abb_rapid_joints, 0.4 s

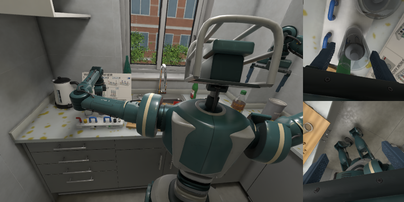R joints 162 53 -112 105 -39 114 -95, 281 -249 459, 0 0 -100, -48 -88 0, 110. L joints 77 93 -71 78 89 -96 102, 339 634 168, 0 1 -100, 89 45 0, 72. Torso joints 384. Base. Camera -428 116 686, 85 17 -50, 24 -97 7
T_ROB_R: MoveAbsJ [161.9,52.5,-111.7,105.4,-38.7,114.0,-95.5], vmax, fine, tool0;
T_ROB_R: g_MoveTo 110.0;
T_ROB_L: MoveAbsJ [77.3,92.8,-71.1,78.4,88.8,-96.1,102.3], vmax, fine, tool0;
T_ROB_L: g_MoveTo 72.0;
Set_torso [383.8];
Set_base [0.0,0.0,0.0];

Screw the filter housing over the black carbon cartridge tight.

T_ROB_R: MoveAbsJ [161.9,52.6,-111.7,105.4,-38.7,114.1,-95.4], vmax, fine, tool0;
T_ROB_L: MoveAbsJ [77.3,92.9,-71.1,78.5,88.9,-96.1,102.4], vmax, fine, tool0;
T_ROB_L: g_MoveTo 47.0;
